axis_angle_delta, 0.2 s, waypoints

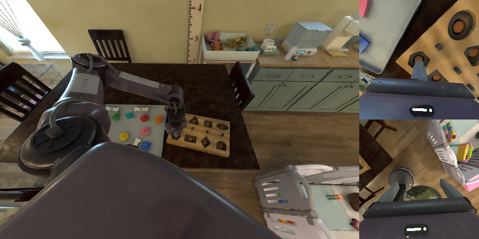R 431 -409 300, 0 0 -100, 0 -100 0, 110. L 370 241 53, 0 0 -100, 89 -45 0, 0. Base. Head 35 55. Camera 115 41 669, 47 33 -82, 57 -82 0

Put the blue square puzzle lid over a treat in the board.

right position: 0.0 0.0 0.0; rotation: -0.13 -0.98 0.12 0.1
left position: -0.4 -0.4 1.1; rotation: 0.46 0.82 -0.34 0.1
base: 0.0 0.0 0.0
head: -1.0 0.0
